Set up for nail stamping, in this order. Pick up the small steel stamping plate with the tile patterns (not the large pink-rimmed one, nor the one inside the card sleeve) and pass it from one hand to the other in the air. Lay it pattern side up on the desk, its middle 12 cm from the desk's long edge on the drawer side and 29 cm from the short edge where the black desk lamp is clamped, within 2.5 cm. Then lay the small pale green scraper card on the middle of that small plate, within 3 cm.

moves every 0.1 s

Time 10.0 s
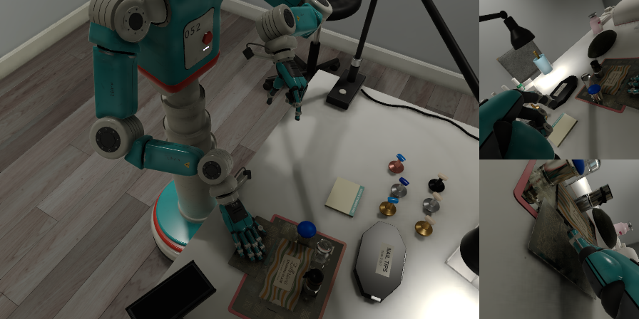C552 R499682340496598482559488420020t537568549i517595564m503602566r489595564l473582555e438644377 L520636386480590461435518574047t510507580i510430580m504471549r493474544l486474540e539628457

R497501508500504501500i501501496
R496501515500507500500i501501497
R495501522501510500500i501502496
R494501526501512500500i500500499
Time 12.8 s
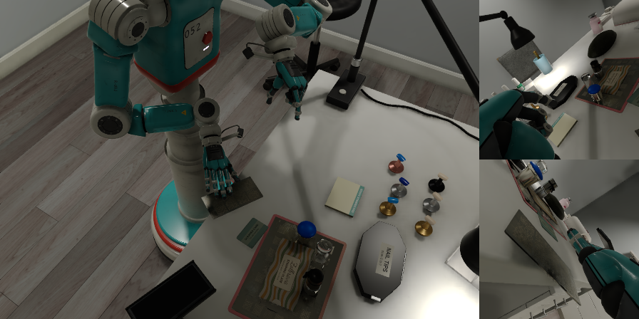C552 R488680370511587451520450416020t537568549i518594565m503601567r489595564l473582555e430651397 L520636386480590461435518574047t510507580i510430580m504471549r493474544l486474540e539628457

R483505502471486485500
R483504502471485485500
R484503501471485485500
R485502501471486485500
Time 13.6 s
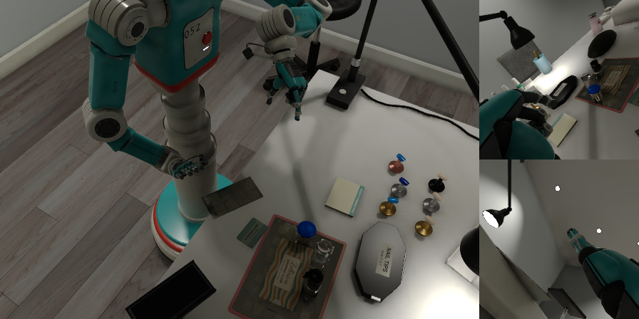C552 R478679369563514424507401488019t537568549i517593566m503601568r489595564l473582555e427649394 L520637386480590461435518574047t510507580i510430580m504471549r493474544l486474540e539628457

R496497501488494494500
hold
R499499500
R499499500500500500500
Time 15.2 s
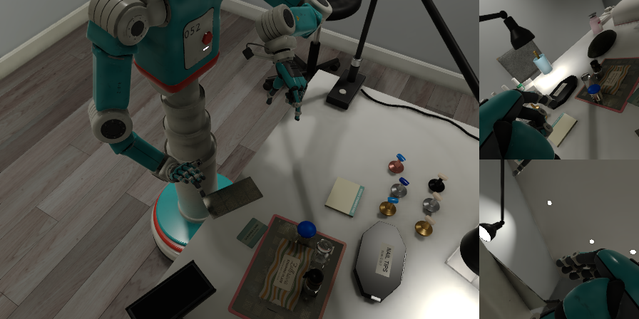C552 R478679369566506425504400495054t510498582i514561583m503563583r492564581l481564570e430650394 L520636386480590461435518574047t510507580i510430580m504471549r493474544l486474540e539628457

R508499490499501500500i500488500m500490499r500489500
R511499486t500509500i500490500m500488500r500489500l501489501
R512500485t500507499i500495500m500488500r500489500l500488500
R510500488t500501499i500495500m500495500r500495500l500495500
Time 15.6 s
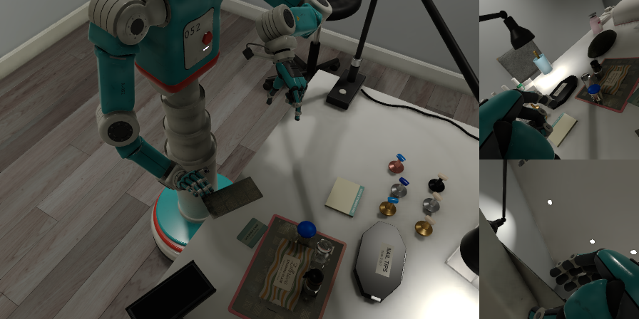C552 R482679363565505425504400496029t510510583i514550583m503549583r492550580l482550572e434651392 L520637386480590461435518574047t510507580i510430580m504471549r493474544l486474540e539628457

R506499493499500500500t500500499m500499500r500496500l500497500
R502499497t501506499i500493499m500497499
Rt500504500i500498500m500497500
Rt500504500i500498500m500499500
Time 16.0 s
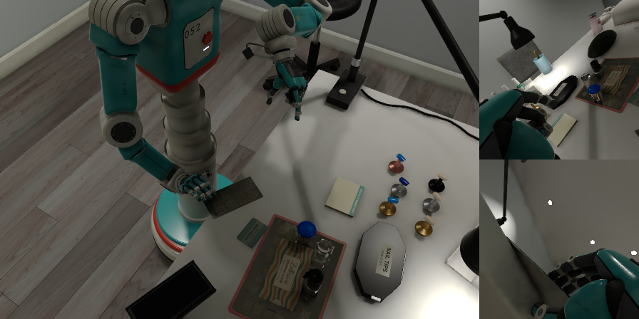C552 R483679361565505425503400497022t510514582i514545583m503547583r492547580l482549572e436651391 L520636386480590461435518574047t510507580i510430580m504471549r493474544l486474540e539628457

Rt501512497i499495499m500496499
Rt500505500i500495500m500495500r500494500l500496500
Rt500503500i500496500
Rt499500501i500497500m500496500r500494500l500496500
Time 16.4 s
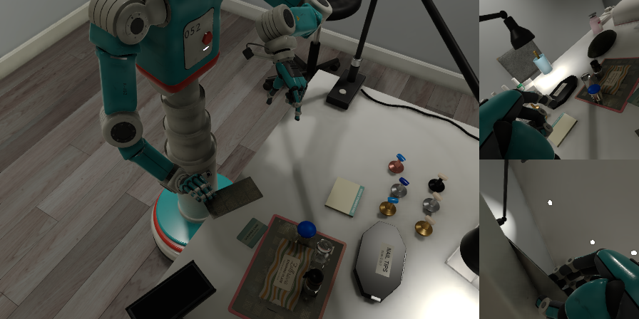C552 R484679361565505425503400497011t510520582i514540583m503542583r492542581l482545572e436651391 L520637386480590461435518574047t510507580i510430580m504471549r493474544l486474540e539628457

Rt500502500i500495500m500495500r500494500l500495500
Rt500503500m500495500r500494500l500495500
Rt500504500i500496500m500495500r500494500l500494500
Ri500495500m500495500r500495500l500494500
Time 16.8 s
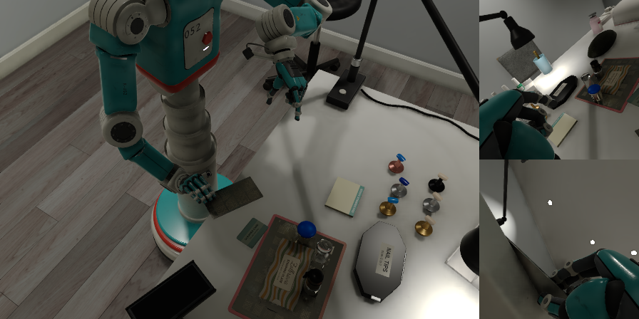C552 R484679361565505425503400497003t510523582i514536583m503536583r491535581l482538572e436651391 L520637386480590461435518574047t510507580i510430580m504471549r493474544l486474540e539628457

Rt500504500m500495500l500494500
Rt500504500r500498499
Rt500502499m500500499r500496499l501496500
Rt501510496i499493497m500498498r500495500l501496500
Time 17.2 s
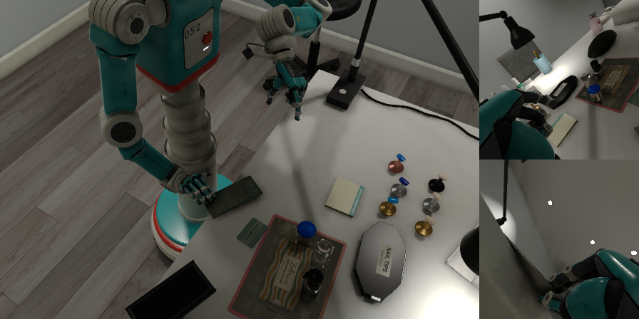C552 R483679361565505425504400497000t510524582i514534583m503534583r491532581l482533573e436651391 L520637386480590461435518574047t510507580i510430580m504471549r493474544l486474540e539628457

Rt502519491i499488495m500495497r501495499
Rt503524487i498486493m500494497r502495498
Rr502494497
hold
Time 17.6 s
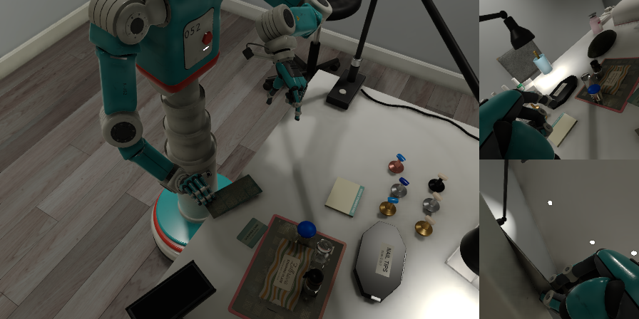C552 R483679361565505424504400497000t510526582i514532583m502532582r491531581l482530573e436651391 L520636386480590461435518574047t510507580i510430580m504471549r493474544l486474540e539628457

hold
R500496501500499499500
R499491501499498499500
R499485501498497499500
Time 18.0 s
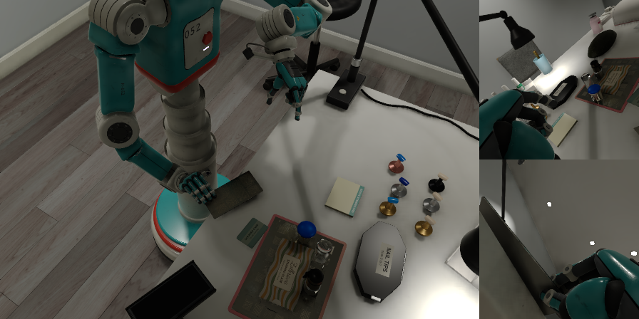C552 R484676361567503426503400498000t511526582i514533583m502532582r491529581l482530573e434650390 L520637386480590461435518574047t510507580i510430580m504471549r493474544l486474540e539628457

R499480501497496499500
R502476502497496498500
R506474505496495498500
R515473511496494498500
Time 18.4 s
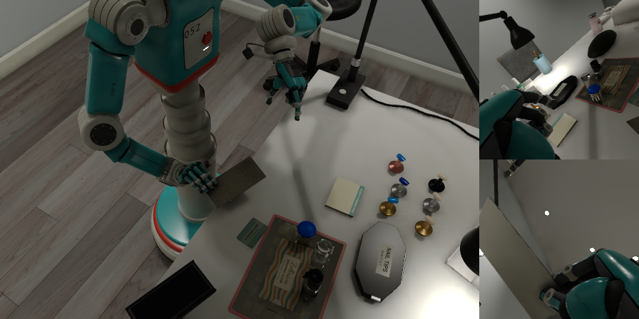C552 R486666363572498430501400503000t511526581i514533583m502532582r491529581l482530573e428646385 L520637386480590461435518574047t510507580i510430580m504471549r493474544l486474540e539628457

R523472516495494498500
R530472520495493498500
R534472523495493498500t501522488i498485493
R534474523495493497500
